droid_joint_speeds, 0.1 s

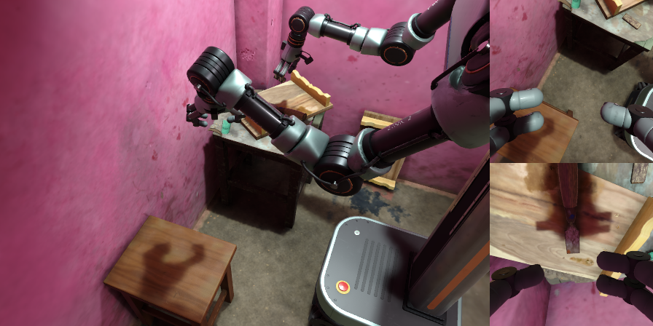R joints 21 20 74 17 -84 -82, 568 -399 681, 20 -5 -98, 22 97 0, 44, tips 0 -32 132, 12 29 130, -12 29 130. L joints 28 -6 95 17 -108 35, 582 112 849, 22 -38 -90, -90 -43 -4, 48, tips 0 34 131, 12 -31 131, -12 -31 131. Torso joints 630. Camera 227 703 1421, 29 -62 -73, -91 -41 -2

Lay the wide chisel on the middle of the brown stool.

[0.00, 0.00, -0.01, 0.00, 0.00, 0.00, 0.70, 0.000, 0.000, 0.000, 0.000, 0.000, 0.000, 0.000, 0.000, 0.000, 0.35, -0.02, -0.45, 0.26, 0.11, -0.60, 0.62, 0.000, 0.015, -0.023, 0.000, -0.024, 0.006, 0.000, -0.024, 0.006, 0.000]
